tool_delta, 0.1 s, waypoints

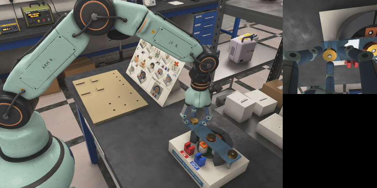R 184 553 610, 0 100 0, -12 0 -99, 34, tips 0 -25 146, 21 13 146, -21 13 146. Base. Camera 691, -2 58 82, 100 3 0

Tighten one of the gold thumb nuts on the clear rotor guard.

R500500495500501406501t500500501i500500500m500500501 B500500500
